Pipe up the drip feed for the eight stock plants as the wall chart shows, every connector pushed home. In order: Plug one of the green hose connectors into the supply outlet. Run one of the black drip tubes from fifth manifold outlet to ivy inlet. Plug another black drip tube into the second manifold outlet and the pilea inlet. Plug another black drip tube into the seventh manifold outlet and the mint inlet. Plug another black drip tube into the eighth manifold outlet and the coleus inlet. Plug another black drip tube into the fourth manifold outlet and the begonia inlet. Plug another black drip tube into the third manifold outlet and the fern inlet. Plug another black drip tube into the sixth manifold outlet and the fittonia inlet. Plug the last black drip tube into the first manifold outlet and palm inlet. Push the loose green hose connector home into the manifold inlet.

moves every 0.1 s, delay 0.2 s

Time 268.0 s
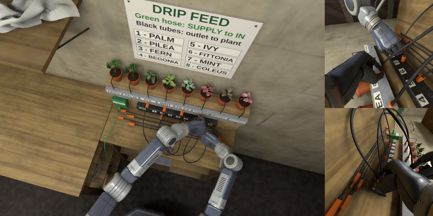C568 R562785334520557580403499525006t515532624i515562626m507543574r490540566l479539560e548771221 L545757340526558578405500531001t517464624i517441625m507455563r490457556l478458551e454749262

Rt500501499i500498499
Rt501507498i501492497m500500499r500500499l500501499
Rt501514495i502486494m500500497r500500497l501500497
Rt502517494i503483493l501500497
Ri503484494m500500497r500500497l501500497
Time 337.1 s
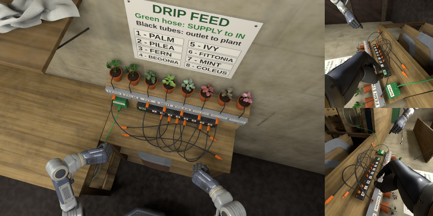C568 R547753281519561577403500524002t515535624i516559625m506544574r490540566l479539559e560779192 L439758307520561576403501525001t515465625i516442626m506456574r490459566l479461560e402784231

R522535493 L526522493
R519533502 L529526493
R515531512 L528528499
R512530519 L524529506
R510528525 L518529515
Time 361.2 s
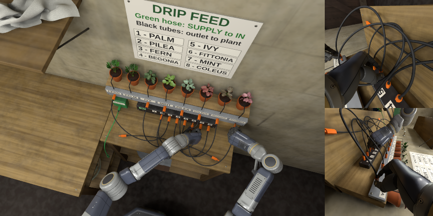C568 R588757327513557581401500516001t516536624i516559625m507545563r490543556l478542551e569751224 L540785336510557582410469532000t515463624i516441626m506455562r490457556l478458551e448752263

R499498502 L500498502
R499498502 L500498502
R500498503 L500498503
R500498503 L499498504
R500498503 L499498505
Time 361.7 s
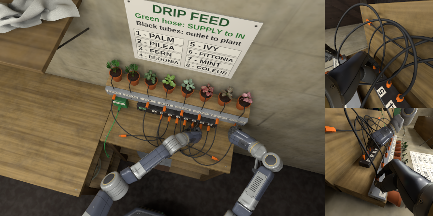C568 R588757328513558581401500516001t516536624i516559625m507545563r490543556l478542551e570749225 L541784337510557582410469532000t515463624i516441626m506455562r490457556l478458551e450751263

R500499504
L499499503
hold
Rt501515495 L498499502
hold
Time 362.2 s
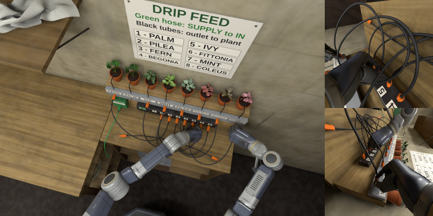C568 R589757329513558581401500516000t516537624i516559625m507545563r490543556l478542551e570748226 L541784338510557581410470532000t516463624i516441626m506455562r490457556l478458551e451750263

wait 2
Rt502526489i505475489m500500501r500500501l501500501 Lt503472488i506528487m500500501l500500501
R500499501t504537480i508464479 Lt505461479i508539477
R501499502t504537479i508463478 L498499504t505460478i509539476
R501499504r499501499 L498499506
R501499505t504536480m500500499l500500499 L498499507
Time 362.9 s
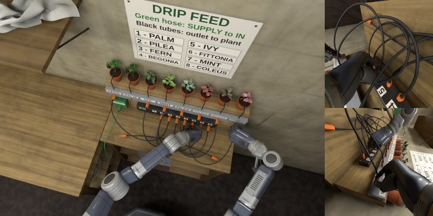C568 R589757329513558581401500516000t516537624i516559625m507545563r490543557l478542551e570747226 L541784338510557581410470532000t516463624i516442626m506455563r490457556l478458551e451750263

R502500506 L498499508
R502500507 L498499510
R503500508 L499500511
R503500509 L499500511
R503500509 L499500510
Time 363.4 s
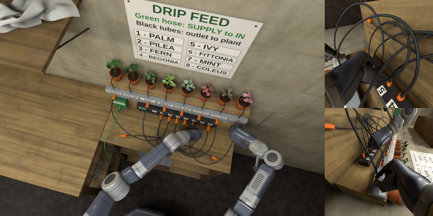C568 R589756330513558581401500516000t516538623i516559625m507545563r490543556l478542551e570745227 L541784339510558581411470533000t516462624i516441626m506455563r490457556l478458551e452748263

L498500509
R502499506
hold
hold
R500499503 L498500505
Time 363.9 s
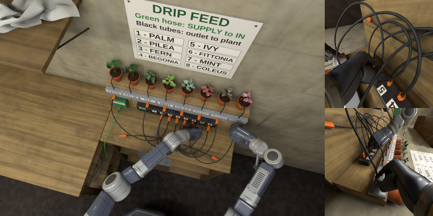C568 R590757331512558581401500515000t517539623i516559625m507545563r490543556l478542551e570743228 L542784340510558581411470533000t516462624i516441626m506455563r490457556l478458551e453747263

R498499500 L499499501
R498499498 L498499499
R497498496 L498499497
L498499497
R498498497
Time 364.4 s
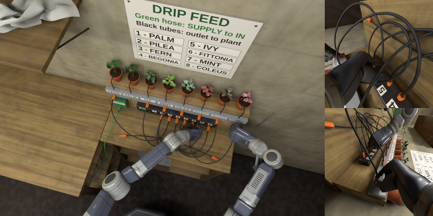C568 R589757331513558581401500516000t516538623i516559625m507545563r490543556l478542551e570746227 L541784340510557581410469532000t516462624i516441626m506455563r490457556l478458551e452749263

hold
hold
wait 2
L498498496
hold
hold
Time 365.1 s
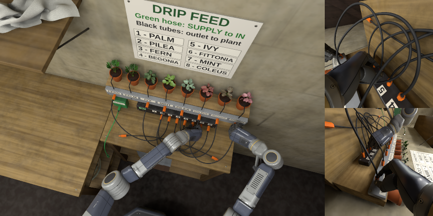C568 R589757330513557581401500516000t515538623i516559625m507545563r490543556l478542551e570747226 L541784340510557582410469532000t515462624i516441626m506455563r490457556l478458551e451749263

R499498501 L499498500
R500498504t503528487i506470485 L500498503t506462479
R500498502t501510497i502489497 L499498501t504471486i506531484m500500502r500501502l501501501
R499498500t500499500i500501500 L499499499t501491496i502511495m500503504r500504504l500501503
Rt500498500i500502500 L499499499t500507500i500496499m500501509r500502508l501503506
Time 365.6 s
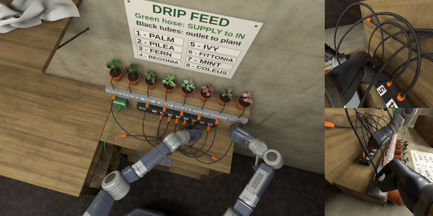C568 R589757331513558581401500516000t516538623i516559625m507545563r490543556l478542551e570745227 L541784340510557582410469532000t515462624i516441626m506455563r490457556l478458551e452749263

Rt499497499i499503499 Lt500508500i499494500r500501507l501502506
Rt499496500i499503500 Lt500508500i499494500m500499505
Ri499503500 Lt499507501m500500502r500500502
Rt500496500i500501500m500500502r500499502l500499501 Li499500500m500500502r500500501l500500501
Rt500497500m500497504r500498505l501497503 Li500501500l500500501
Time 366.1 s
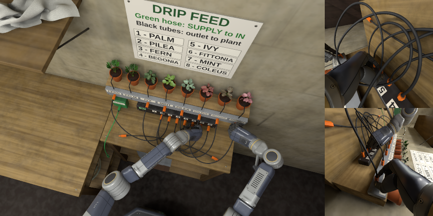C568 R589756331513557581401500516005t515534623i515563625m507545563r490543556l478542551e570746227 L542784340510557582410469532009t515470624i515436625m506456572r490460565l479461558e452749263

Rt500498501m500500505r500499504l500499504
Rt500499501m500498506r500498506l500499503 L499499500t500499499
Rm499500507r500499505l501499505 Lt500498499
Rr500499505 Lt500498499
Rm500501504r500500502l501500504 Lt500498500
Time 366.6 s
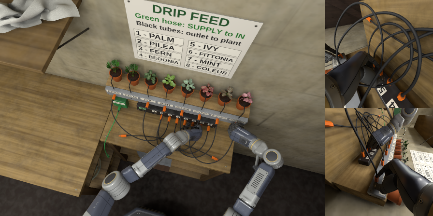C568 R589756331513557581401500516009t515530624i516564625m507544568r490541561l478540555e570746227 L541784340510557582410469532013t515474625i515436625m507457574r490460566l479461559e452749263

Rr500500501l500500502
R498499498 Lt500498500
L498499498
R498497496 L498497496t500499500e497498503
R498492494 L497492495e495498503
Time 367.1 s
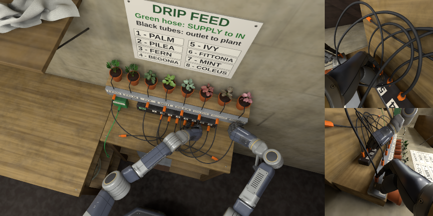C568 R589756331513557581401500516009t515530624i516564625m507543574r490540566l479539560e570746227 L542784340510557582410469532010t515471624i515436625m507457574r490460566l479461559e452749263

R497488490 L496488491
R495486485 L495486485
R493487480t500505500i500497500e504511488 L496487479t500496500i500504500
R493489475 L497489474
R493490470i500496500 L498490468t500496500
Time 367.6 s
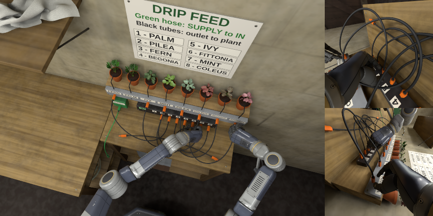C568 R589752327513557581401500516009t515530624i516564625m507543574r490540566l478539560e570748225 L541780336510557582410469532009t515470624i515436625m507457574r490460566l479461559e448750264

R493490466t500503499 L500489464i500503499
R493488463t501511497i502490497m500500498r500500499l500500498 L502487460t501487496i502513496m500500498r500500498l500500499
R493485460t500503499i500498499m499500500r501500500l501500500 L504484457t500497499i500503499m499500500r499500500l501500500
R493484460500500500500t501508497i501492497m500500498r500500498l501501499 L503483458500499500500t501489496i502509497m500500498r500500498l500499499
R493485461500502500500t499497501i499503501m500500501r500500501l500500501 L499483460500498500500t499503501i499496501m500500501r500500501l500500501
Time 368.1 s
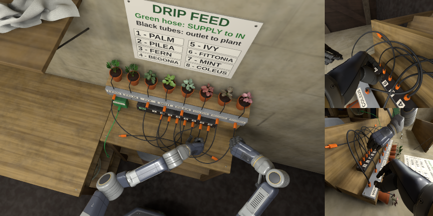C568 R585746310514557581401500517000t515537623i516558625m507544574r490540566l478539559e572758215 L541773318510557582410470532000t515463623i516443624m507456574r490460565l479461559e444756263

R491488465500505500500t500504499i500496499m500500499r500500499l500500499 L488487468500495499500t501494498i501505498m500500499r500500499l500500499
R489492471500509501500t500504499m500500497r500500497l500500497 L474492478501491498500t500502501i499498501m500500497r500500497l501500497
R487496476499512501500t499494502i499504502m500500501r500500501l500500501 L462496488501487497500t500506502i499495502m500500501r500500501l500500501
R487498480499514501500 L454499493502484497500t499503501i499496501m500500501r500500502l500500501
R487500482500516500500r500500502l500500502 L451501497502483498500t499504502i499497502m500500502r500500502e476517492
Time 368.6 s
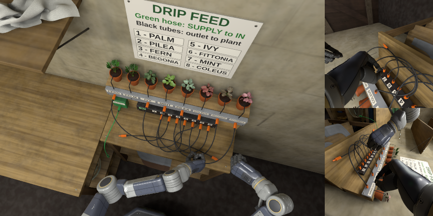C568 R581740289522557579404499527000t515542622i517554623m506544571r490540563l479539557e569768205 L534766298503556583407471523000t516460622i517446623m506456571r490460563l479461557e440763259

R488503483500516500500r500500501 L450502499501484498500t500502501m500500501r500500501l500500501
R491508486500515501500t501499500 L450503501501484497500i500499501
R494514490500515501500 L451506503502484497500
R496518492500515501500 L451508506502484498500
R498520494500514500500 L451509508501485498500
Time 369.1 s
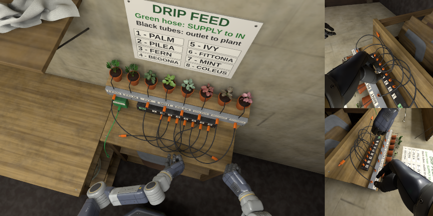C568 R577742280542558570414499552002t514535625i516559626m506543574r490540566l478539559e562775200 L510767297484554582403477496001t515465625i516441626m506456574r490460566l478461559e429772253

R498521495500514500500 L451509508502486498500
R498522495500514500500 L451510508502485498500
R499522494500514500500 L451510508501485498500
R499522494500514501500 L452509508501486498500
R499522495500514501500 L452509508502486498500e486512470
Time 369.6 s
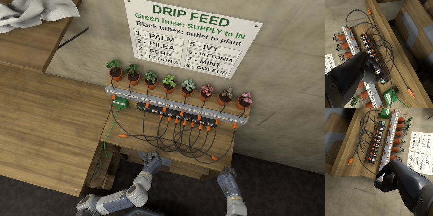C568 R577753276559558556432498573002t515534624i516559626m506543574r490540566l478539559e549785193 L482772301464553577407482468001t515465625i516441626m506456574r490460566l478461560e417782240

R499522495500514500500 L452509508502485498500e490510468
R499521495500514500500 L451509508502485498500e496509467
R499522495500514500500 L452509508502486497500
R499522496500514500500 L456509508502485497500
R499521498500515500500 L462508509502485498500
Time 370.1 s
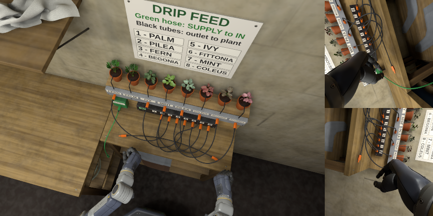C568 R577766273571559539454497589002t515534624i516559626m506543574r490540566l478539559e535790184 L455777305446553566418488443001t515465625i516441626m506456574r490460566l478461560e411789221

R500520502500516501500 L473509510501484498500
R500518507500516501500 L486509511501483497500
R499518511500517500500 L497508511502483497500
R499517513500518500500 L503508512502482497500
R499516513500518500500 L505508512502482496500
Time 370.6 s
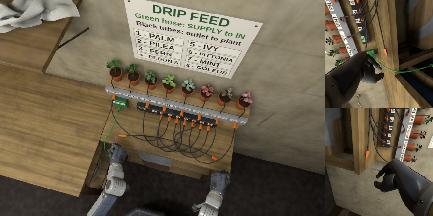C568 R577777273578560516482497598002t515534624i516559626m506543574r490540566l478539559e529791180 L437782309432555549438493422001t515465625i516441626m506456574r490460566l478461560e411790216

R500516513501518500500 L505508511503482496500
R500516513501518501500 L505508511502482497500
R499515513500517501500 L505507512502483497500
R498513515500515501500t500494500i500506500 L506507512502485497500t500507500i499493500
R497511517501513500500 L507507512502488497500
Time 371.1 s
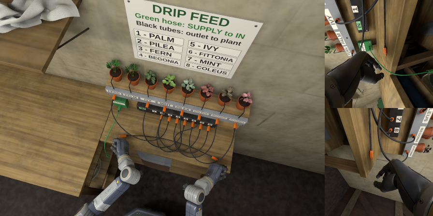C568 R577788280578561486519497598002t515534624i516559626m506543574r490540566l478539559e534789193 L439788316422558523472500404001t515465625i516441626m506456574r490460566l478461560e415784236

R496507518501509500500e509489527 L508506513501491498500
R493503520500505500500i499502500 L509505515500495498500
R492501521500503501500i499501500 L510505515500497499500
R491500522500503501500 L510506514501497499500
R493500517i500501500 L508504511
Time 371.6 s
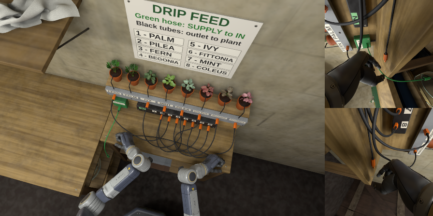C568 R575793289575561473536497593011t515529624i516564626m506544574r490540566l478539559e538784205 L443791323421561510489503401011t515471624i515435626m506456574r490460566l478461560e421779245

hold
hold
L499499499
L499500499500500500500
Ri499501500
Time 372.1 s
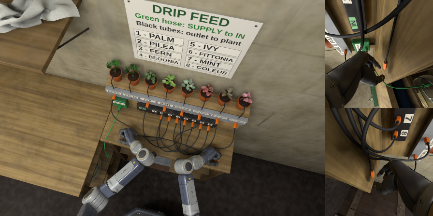C568 R572793296573561471539497592011t515528624i515565625m507544574r490540566l478539559e538781212 L446793328422562509492504400011t515472624i515435626m506456574r490460566l478461560e424776249

R500500500
R501500500 L501500500
R501500500
hold
hold
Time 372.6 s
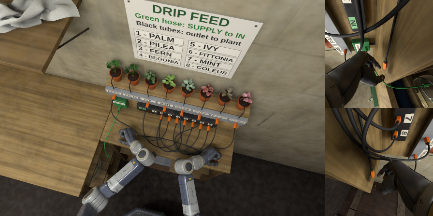C568 R573793296573561471539497592011t515528624i515566625m507544574r490540566l478539559e538781213 L446794328422561509492504400011t515472624i515435626m506456574r490460566l478461560e424776249

hold
R492500504499500500500t500501500i500499500 L506500500499501500500t500499500i500501500
R485502507 L513502501498502500500
R484503508498499501500i500498500 L515504501498503500500
R486504507 L513504500
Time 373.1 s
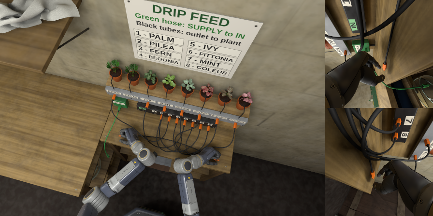C568 R570794298573561471539498592011t515529624i515565626m507544574r490540566l478539559e537780214 L448794328422562509491503400011t515471625i515435626m506456574r490460566l478461560e425776249

R491506505 L508505500499501500500
R495507501 L505506500499501500500
R497504496i500501500 L501505496
R496502491499500500500 L498501491
R496499487 L496500487500500501500i500501499
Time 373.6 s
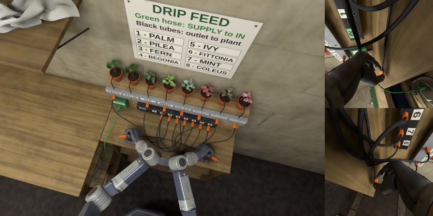C568 R565797300573561470538500592010t515529624i515564626m507544574r490540566l478539559e535779217 L453797329422562509488500401010t515471624i515435626m506456574r490460566l478461560e429774251

R496499484 L495500485e493505495
R495500482500500499500 L495499483500500501500
R495500482 L496499483500500501500i500499500
R497499489499500499500i500499499 L497499489
R499499496
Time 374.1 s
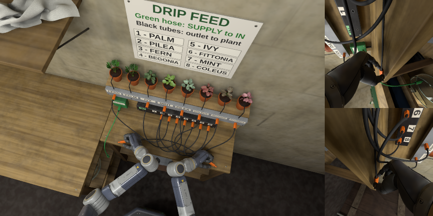C568 R563797292573561470538500593010t515529625i515565626m507544574r490540566l478539559e534783209 L451797320421561510488500401009t515471625i515436625m506456574r490460566l478461560e425778246

hold
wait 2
Ri500501501
hold
R499499499 L500499499
hold
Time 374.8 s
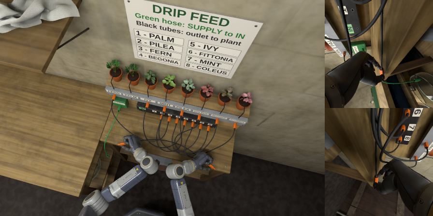C568 R563797291574560469538501592010t515529625i515564625m507544574r490540566l478539559e534783209 L451797320421560509488500401010t515471625i515436625m506456574r490460566l478461560e425779246

hold
R500499499
hold
R500500497503500498500 L499499498504500500500
R498501495509500495500 L499500495511500500500
R497501494513500493500 L499501493515500500500
R498501494514500492500 L499502493516500500500
R498502495514501492500 L499502494516500500500
